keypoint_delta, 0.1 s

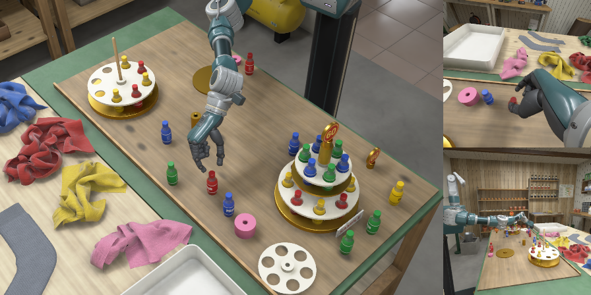R -29 1074 921, 24 87 -44, -89 0 -46, 18, tips 15 24 124, 15 70 126, 7 43 74, -10 40 66, -21 39 60. Base. Camera 1193, 0 74 67, 100 0 0

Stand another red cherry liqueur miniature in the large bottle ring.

R500511500495499498503499502t500500500i500500500m500500500r500500500l500500500
